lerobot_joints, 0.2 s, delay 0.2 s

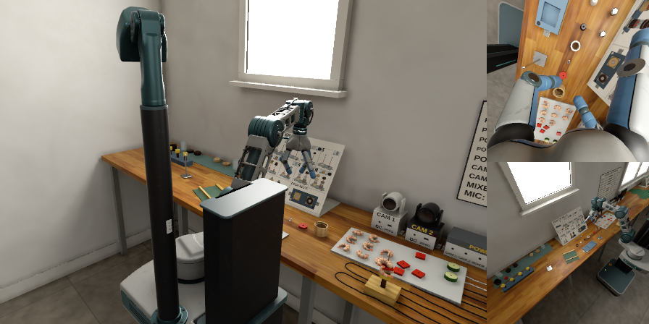R joints 105 -23 27 62 -3 94 35, 82 -578 1100, -1 5 -100, -40 -92 -4, 38, tips 0 -29 158, 124 0 138, 0 29 158, -124 0 138. Torso joints 589. Base. Camera -592 479 1558, 64 -69 -33, -73 -69 2
{"j1.pos": 104.7, "j2.pos": -23.1, "j3.pos": 26.6, "j4.pos": 62.3, "j5.pos": -3.0, "j6.pos": 94.0, "j7.pos": 35.1, "grip.pos": 24, "thumb_x.pos": 0.0, "thumb_y.pos": -28.7, "thumb_z.pos": 157.6, "index_x.pos": 124.0, "index_y.pos": 0.0, "index_z.pos": 138.1, "middle_x.pos": 0.0, "middle_y.pos": 28.5, "middle_z.pos": 157.6, "ring_x.pos": -123.9, "ring_y.pos": 0.0, "ring_z.pos": 138.1, "t1.pos": 589.0, "forward.pos": 0.0, "left.pos": 0.0, "turn_left.pos": 0.0}

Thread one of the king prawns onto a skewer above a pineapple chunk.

{"j1.pos": 104.7, "j2.pos": -23.2, "j3.pos": 26.6, "j4.pos": 62.2, "j5.pos": -3.2, "j6.pos": 94.0, "j7.pos": 35.3, "grip.pos": 24, "thumb_x.pos": 0.0, "thumb_y.pos": -28.3, "thumb_z.pos": 157.6, "index_x.pos": 124.0, "index_y.pos": 0.0, "index_z.pos": 138.3, "middle_x.pos": 0.0, "middle_y.pos": 28.8, "middle_z.pos": 157.5, "ring_x.pos": -124.0, "ring_y.pos": 0.0, "ring_z.pos": 138.1, "t1.pos": 588.9, "forward.pos": -76.8, "left.pos": -0.1, "turn_left.pos": 0.2}
